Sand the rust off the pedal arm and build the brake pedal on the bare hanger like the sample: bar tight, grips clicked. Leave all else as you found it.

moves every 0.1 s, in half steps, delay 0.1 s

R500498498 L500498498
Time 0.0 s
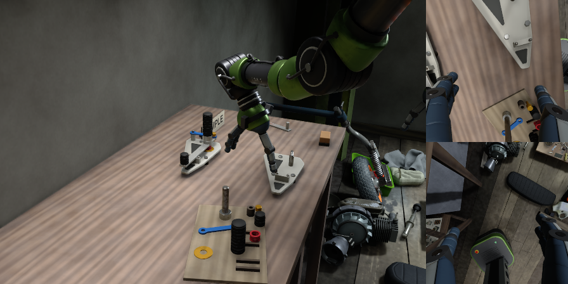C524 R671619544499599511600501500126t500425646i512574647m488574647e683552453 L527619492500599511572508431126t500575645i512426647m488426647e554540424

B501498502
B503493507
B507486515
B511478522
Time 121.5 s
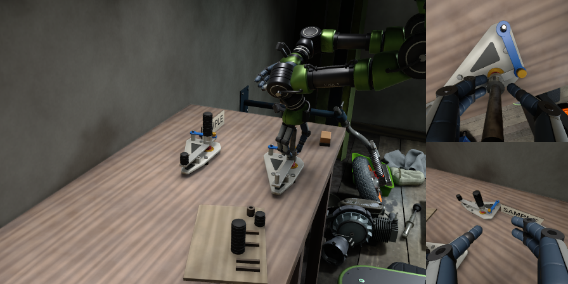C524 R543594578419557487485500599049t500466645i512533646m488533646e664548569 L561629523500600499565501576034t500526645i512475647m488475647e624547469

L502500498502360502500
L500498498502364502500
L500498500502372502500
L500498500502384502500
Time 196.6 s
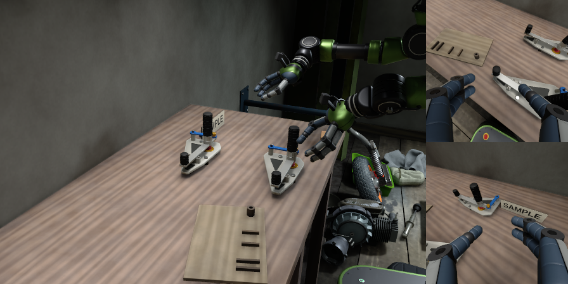C524 R543603578419557487485500599049t500466645i512533646m488533646e664557569 L563610488430571493490500599074t500546646i512455647m488455647e681546445

hold
hold
hold
hold
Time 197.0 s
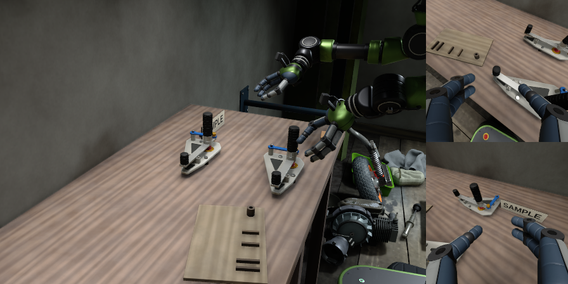C524 R543603578419557487485500599049t500466645i512533646m488533646e664557569 L563610488430571493490500599074t500546646i512455647m488455647e681546445

done
